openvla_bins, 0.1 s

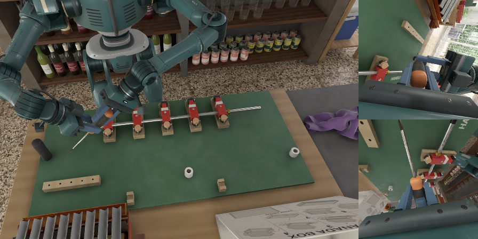R -269 19 826, 52 26 81, -46 -71 53, 30. L -249 1 822, -70 67 24, -53 -27 -80, 29. Base. Camera 1655, 0 -62 -79

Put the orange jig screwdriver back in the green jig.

128 128 128 128 128 128 0 128 128 128 128 128 128 116 128 128 128
